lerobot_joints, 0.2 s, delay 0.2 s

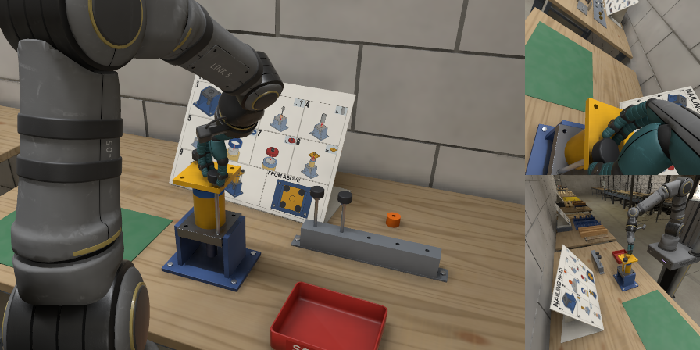R joints -23 9 -28 113 50 49 -89, 462 78 220, -1 0 -100, 57 82 0, 29, tips 14 19 105, 20 60 105, 6 61 105. Torso joints 567. Base. Camera -174 -268 605, 82 33 -47, 38 -92 0
{"j1.pos": -23.3, "j2.pos": 9.3, "j3.pos": -27.7, "j4.pos": 113.2, "j5.pos": 49.6, "j6.pos": 49.1, "j7.pos": -88.9, "grip.pos": 36, "thumb_x.pos": 13.6, "thumb_y.pos": 18.6, "thumb_z.pos": 104.6, "index_x.pos": 20.1, "index_y.pos": 59.9, "index_z.pos": 104.9, "middle_x.pos": 5.7, "middle_y.pos": 60.6, "middle_z.pos": 105.0, "t1.pos": 567.3, "forward.pos": 0.0, "left.pos": 0.0, "turn_left.pos": 0.0}

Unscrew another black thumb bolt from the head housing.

{"j1.pos": -31.1, "j2.pos": -1.7, "j3.pos": -23.7, "j4.pos": 124.8, "j5.pos": 10.8, "j6.pos": 20.6, "j7.pos": -16.2, "grip.pos": 37, "thumb_x.pos": 13.6, "thumb_y.pos": 18.1, "thumb_z.pos": 104.6, "index_x.pos": 20.1, "index_y.pos": 60.5, "index_z.pos": 104.9, "middle_x.pos": 5.6, "middle_y.pos": 60.6, "middle_z.pos": 105.1, "t1.pos": 567.2, "forward.pos": 0.0, "left.pos": 0.0, "turn_left.pos": 0.0}
